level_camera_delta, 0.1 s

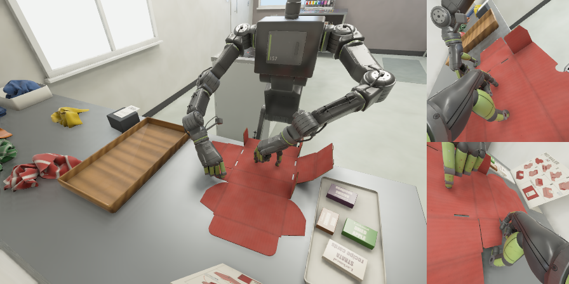R -23 592 577, 5 100 -9, 52 -10 -85, 27, tips 15 18 107, 17 75 107, 6 44 74, -10 40 66, -21 39 60. L 177 573 617, 0 100 0, 96 0 -29, 44, tips 15 -6 125, 15 -86 125, 6 -44 73, -10 -41 64, -21 -39 58. Base. Camera 1450, -3 60 80, 100 6 0

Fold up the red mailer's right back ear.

R504494498489500493498t505502500i500500500m500500500r500500500l500500500 L505515501501500500504t501501500i500496500m500500500r500500500l500500500 B500500500
